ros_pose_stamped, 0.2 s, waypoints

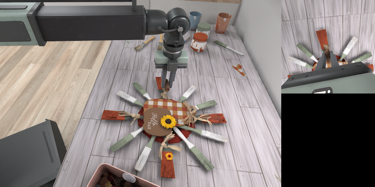R 750 -368 827, -1 1 -100, 88 -48 -1, 17. Camera 361 -790 1350, 37 59 -72, 85 -52 2
pose: {position: {x: 0.7497, y: -0.3676, z: 0.8271}, orientation: {x: -0.860, y: -0.510, z: 0.001, w: 0.005}}
gripper: {position: 0.0174}

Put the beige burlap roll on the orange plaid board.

pose: {position: {x: 0.7440, y: -0.4148, z: 0.8268}, orientation: {x: -0.877, y: -0.480, z: 0.003, w: 0.001}}
gripper: {position: 0.0150}
